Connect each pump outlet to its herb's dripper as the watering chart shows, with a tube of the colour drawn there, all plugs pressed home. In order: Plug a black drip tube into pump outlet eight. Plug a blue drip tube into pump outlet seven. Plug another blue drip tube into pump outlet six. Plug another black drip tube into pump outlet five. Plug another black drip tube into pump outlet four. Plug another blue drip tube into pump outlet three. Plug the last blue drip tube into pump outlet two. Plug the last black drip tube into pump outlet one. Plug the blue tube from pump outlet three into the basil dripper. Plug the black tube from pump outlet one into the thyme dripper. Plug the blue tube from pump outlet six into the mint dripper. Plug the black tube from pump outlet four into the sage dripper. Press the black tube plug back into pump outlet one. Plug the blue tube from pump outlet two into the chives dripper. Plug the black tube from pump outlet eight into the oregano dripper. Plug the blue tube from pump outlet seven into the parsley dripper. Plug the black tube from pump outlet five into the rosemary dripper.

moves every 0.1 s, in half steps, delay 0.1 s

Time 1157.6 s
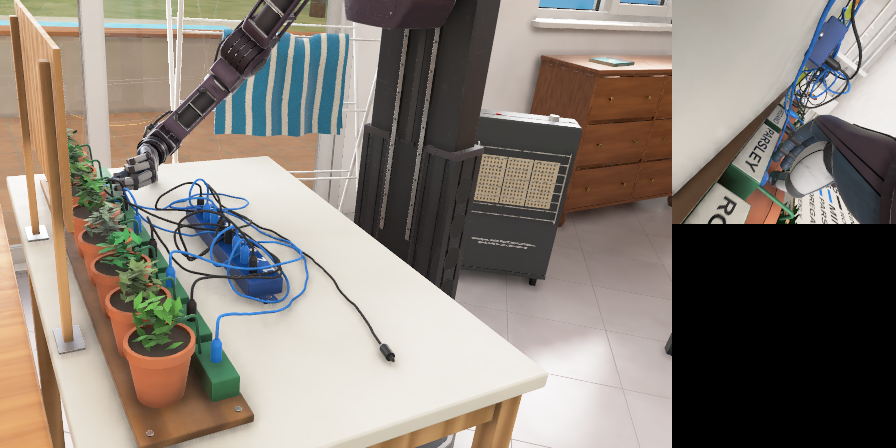C524 R401621550432513428573500431009t512529604i520550606m505550605r492534556l482533550e455563613

hold
hold
hold
hold
hold
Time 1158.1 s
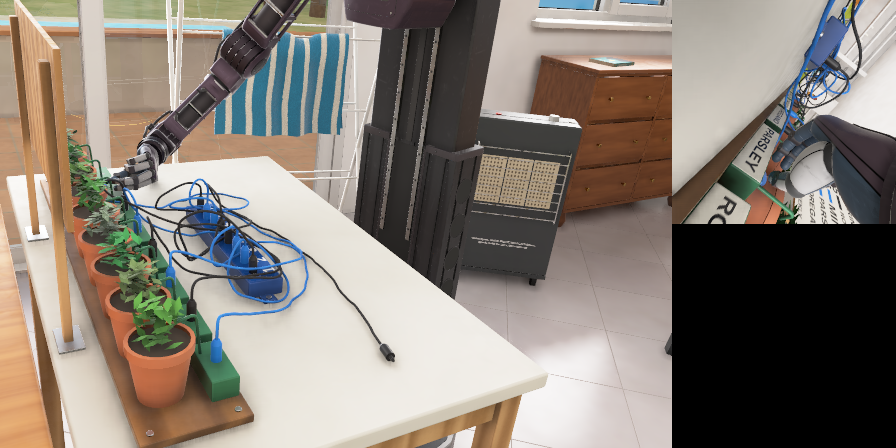C524 R401621550432513428573500431009t512529604i520550606m505550605r492534556l482533550e455563613

hold
hold
hold
hold
hold
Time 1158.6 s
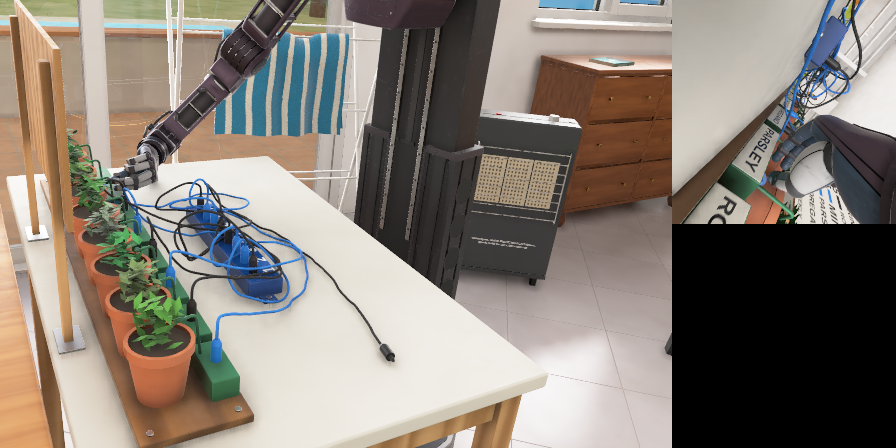C524 R401621550432513428573500431009t512529604i520550606m505550605r492534556l482533550e455563613

R504492502t500495500i500505499m500505500
R508484506500500498500
R512476510506498492500i500504500
R516470510512496486500
R518472506518496480500
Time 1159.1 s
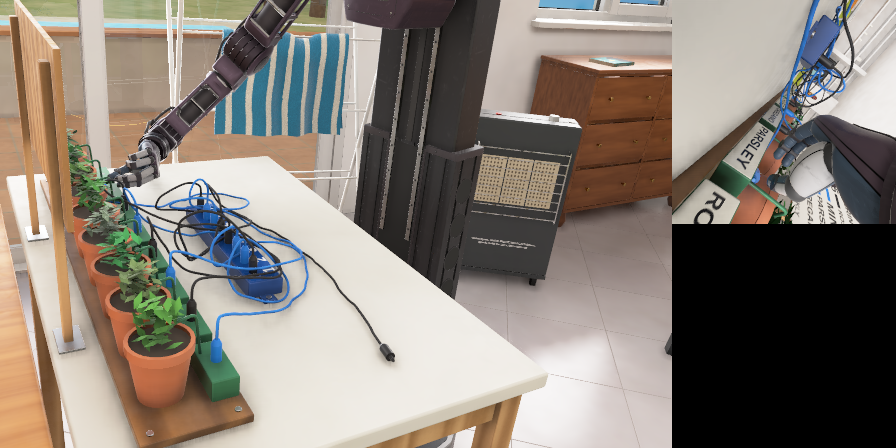C524 R403618552433518428573499432018t512524604i520555605m505555605r492534556l482533550e456560624

R518476500522494476500
R518480494524494472500
R516484492526494472500
R516486492528494472500
R514488492528494474500
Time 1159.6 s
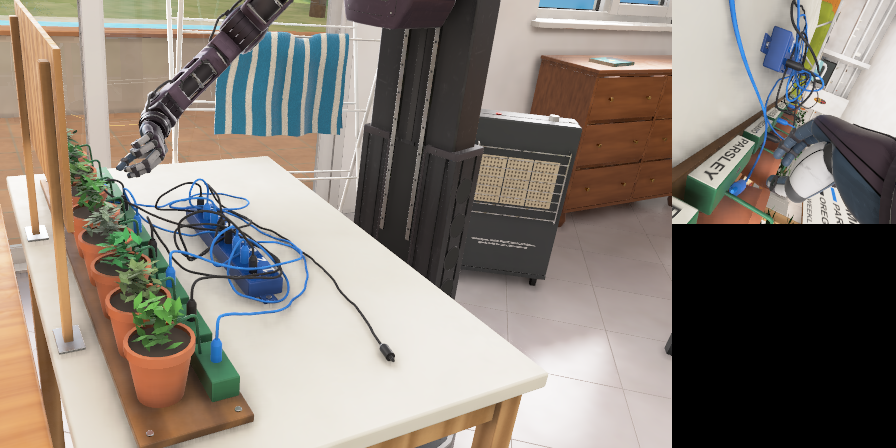C524 R407613551442543431575496434019t512524604i520555606m505555605r492534556l482533550e450552633

R514486490528494474500
R514488490528496474500
R514488490530496474500
R516490490530498474500
R518492488530500476500
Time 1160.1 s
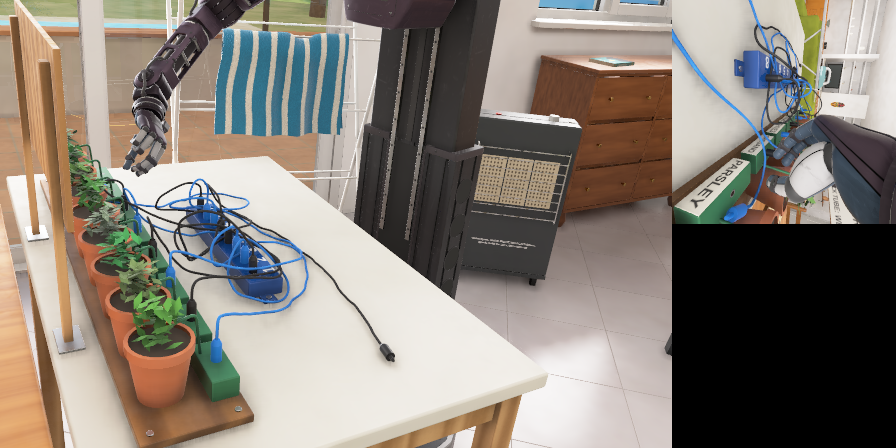C524 R411612550457570443577495436019t512524604i520555606m505555605r492534556l482533550e438539631

R520496484532500476500
R520502480532502476500
R522508474532504478500
R522514468528504480500
R522516466526504484500
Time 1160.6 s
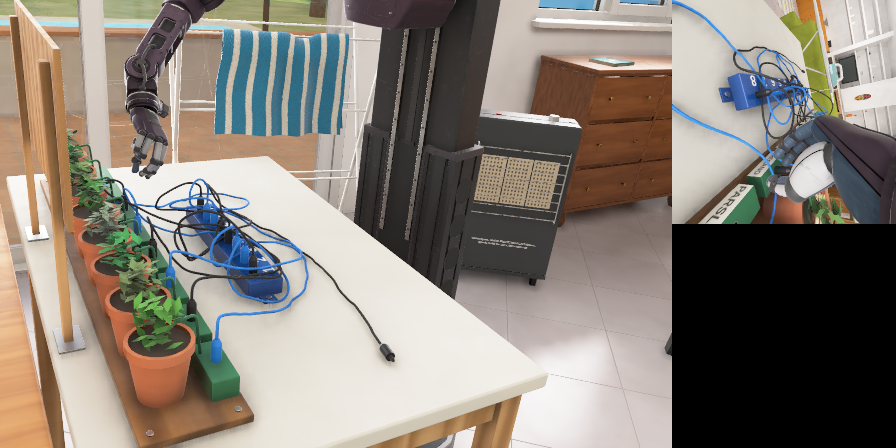C524 R416613546474591467575498434019t512524604i520555606m505555605r492534556l482533550e429531619

R522516468518502488500
R520514472512502494500
R514510484
hold
R504500500
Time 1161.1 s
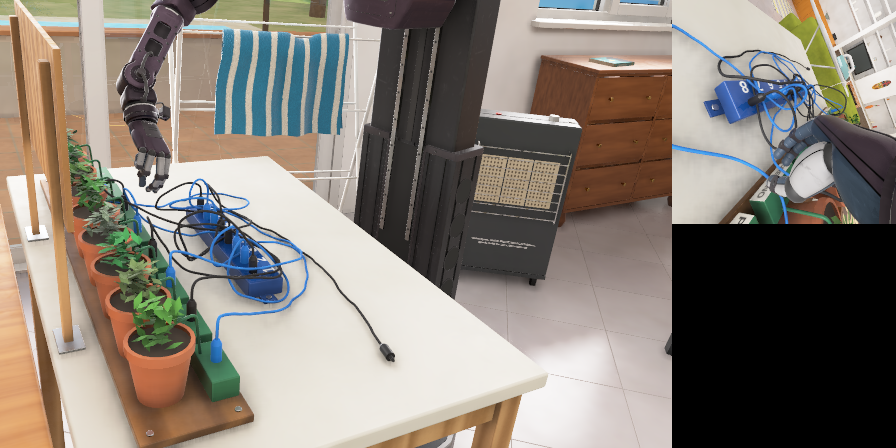C524 R420616540480596478574500433019t512524604i520555606m505555605r492534556l482533550e427531611

hold
hold
hold
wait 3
R500508498
R498518494
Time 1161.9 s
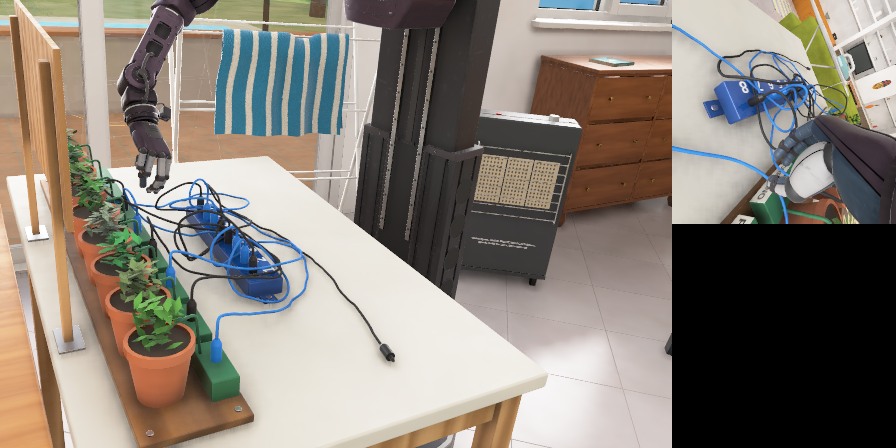C524 R420617540480595478574500433019t512524604i520555606m505555605r492534556l482533550e427531611

R496526490500500498500
R496528490
R496526492
R496522492
R498516494
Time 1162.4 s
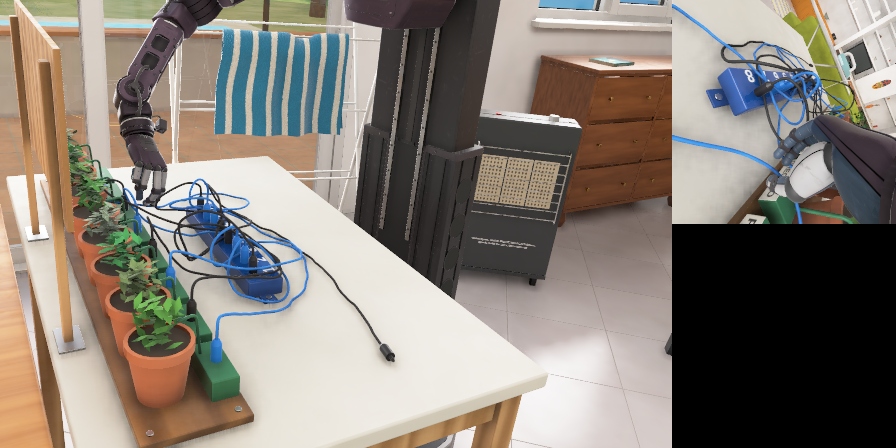C524 R419623538481596478574499433019t512524604i520555606m505555605r492534556l482533550e430537606

R498510496
hold
hold
hold
Rt501504501i500494500m500496501
hold
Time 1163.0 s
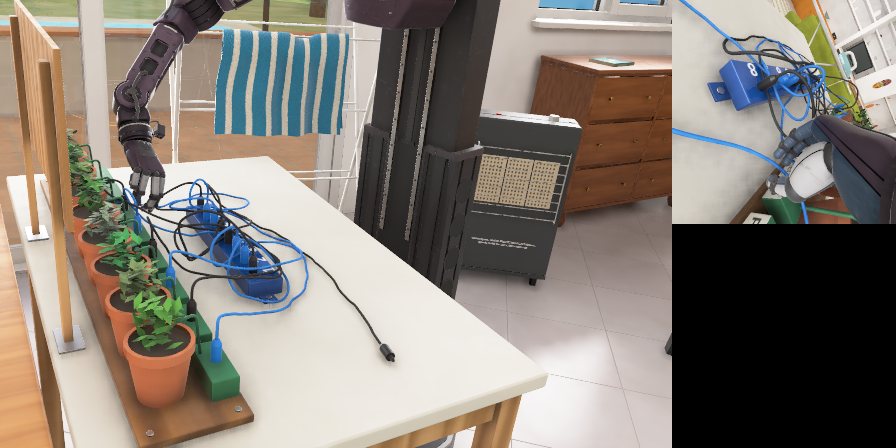C524 R418625537481596478574499433019t512524604i520555606m505555605r492534556l482533550e431539604

Rt500505500i500494500m500495500
Rt500506500i500494500m500494500
Rt500506500i500494500m500494500
Rt500505500i500493500m500494500
Rt500506500i500493499m500494500
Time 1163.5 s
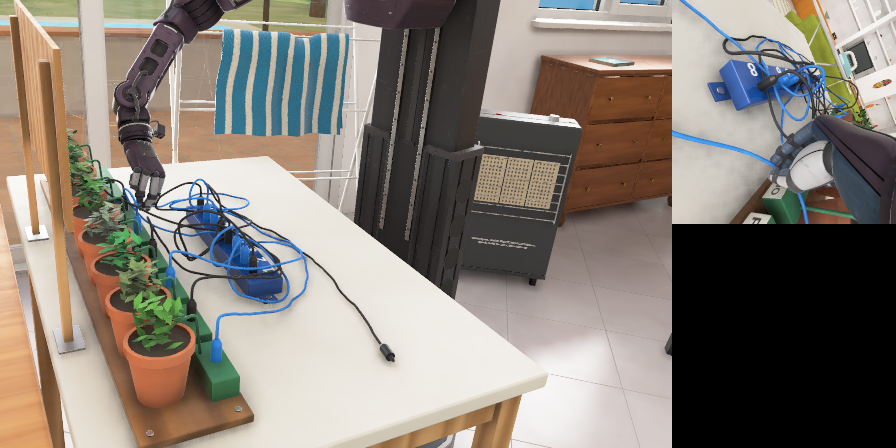C524 R418625537481596478574499433002t513531605i520546606m505546606r492534556l482533550e431539604

Rt500507499i500493498m500494499
Rt500508499m500493499
Rt501512496i498493498m499494497r500500499
Rt501520493i496491496m499490495r500500497l501500498
Rt502526490i495488495m498488493
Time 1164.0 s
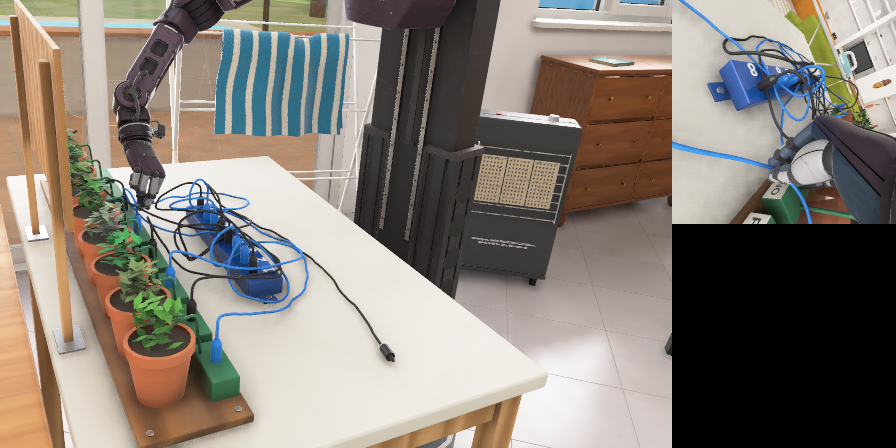C524 R418625537481596478574499433000t513532606i521541605m506544607r492534555l482533550e431539604

hold
Rr500500498l501500498
Rr500500498
Rr500500498l500500498
Rr500500498l500500498
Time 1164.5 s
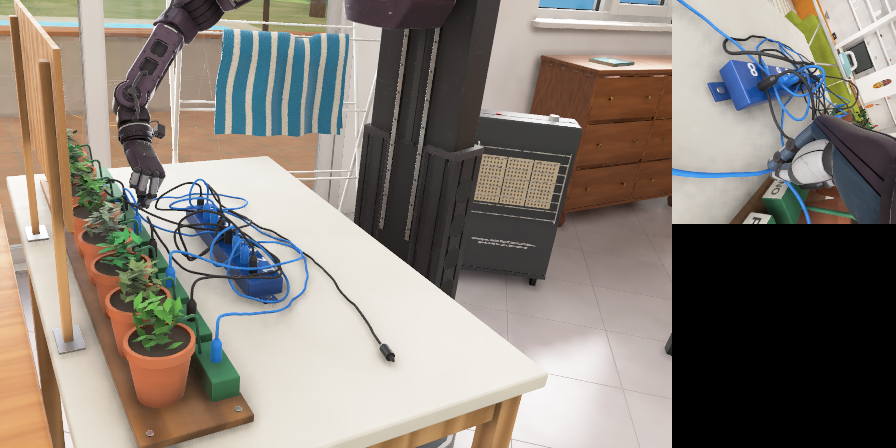C524 R418625537481596478574499433000t511535605i521538604m507541606r492534551l483533546e431539604

Rr500500498
R502496500r500500498l500500498
R504494502r499500498l500501498
R504488504
R506484506r500501499
R506478506r500501499l500501499
R506476508
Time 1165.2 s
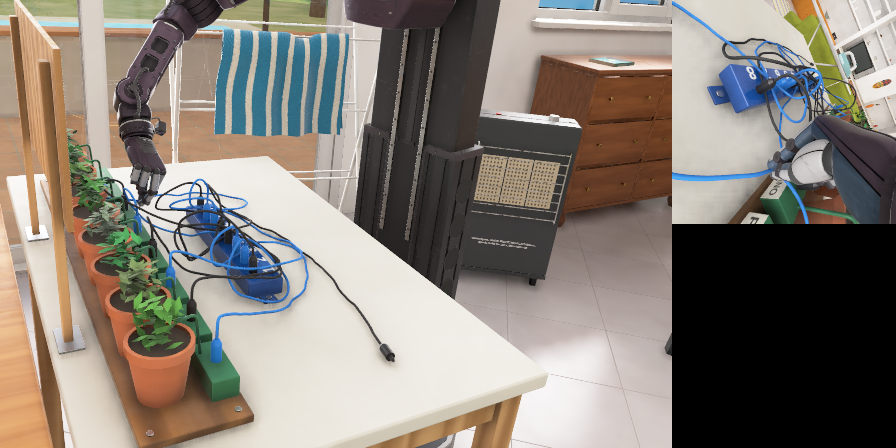C524 R419623538481596478574499433000t511535605i521538604m507541606r492534548l482534544e429536607

R506476508r500501499
R506480506l500501500
R506486504r500501499
hold
R502498500
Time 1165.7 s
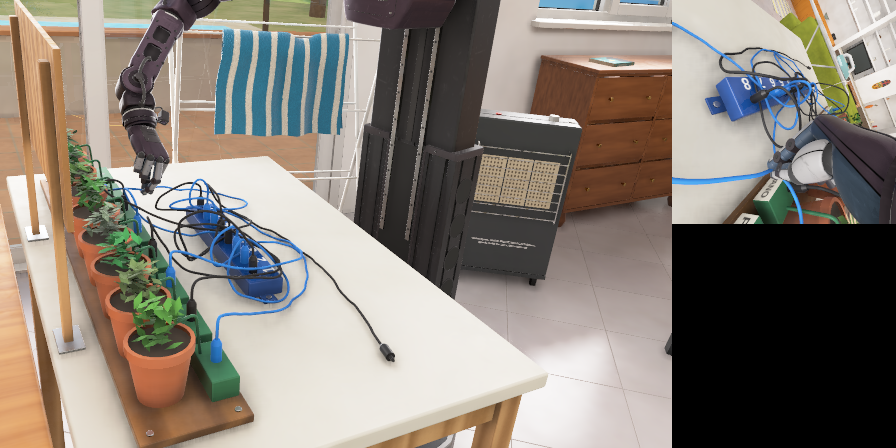C524 R420618540481596478574499432000t511535605i521538604m507541606r492535547l482535543e428533610

hold
hold
hold
R502490504496504504500
R502482508492510506500
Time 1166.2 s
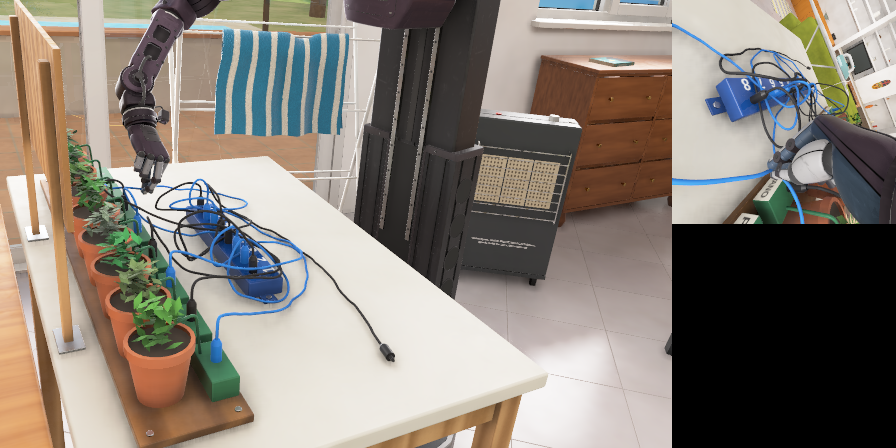C524 R420618540481596478574499432000t511535605i521538604m507541606r492536547l482535543e428533611

R502472512486516508500
R502468514482520510500
R504466516478524514500
R506466514474526514500
R510466514474528514500
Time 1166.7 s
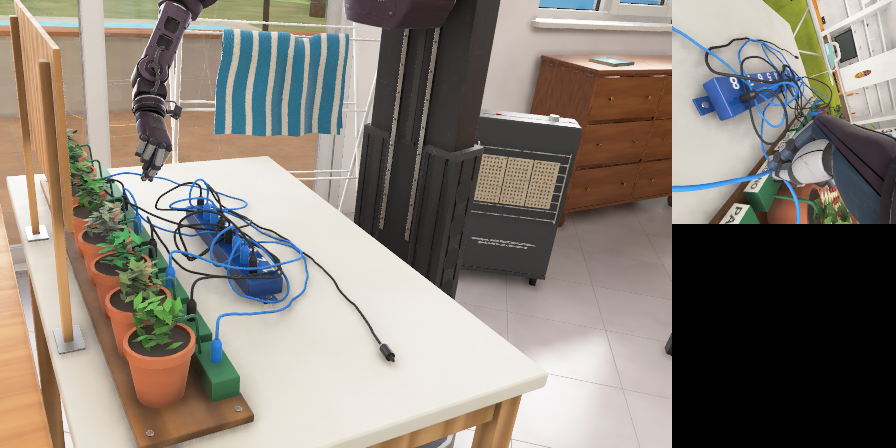C524 R419611543468589469562495422000t511535605i521538604m507542606r492536547l482535543e429529624

R510466514474528514500
R510462514476530512500
R508458514480532510500
R500454512492528504500
R492454514504522498500
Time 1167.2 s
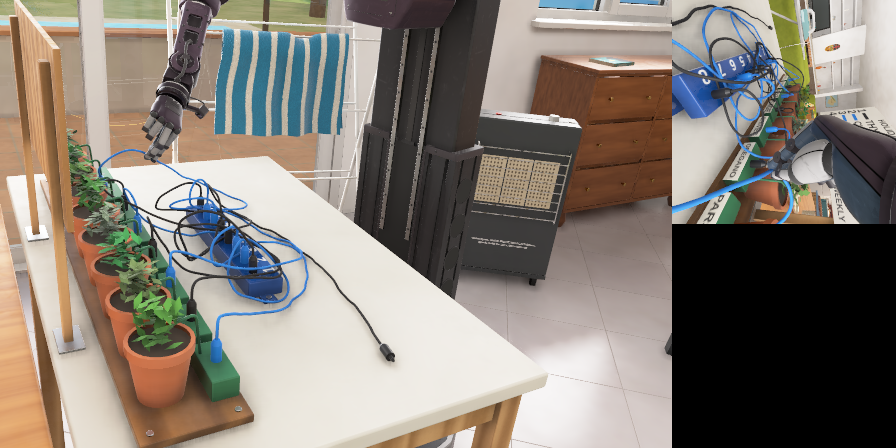C524 R420602546452579463543484411000t511535605i521538604m507542606r492536547l482535543e434528634

R490458514514514494500
R496464514518506492500
R498464514520500490500
R500466514518498492500
R500468510514498494500
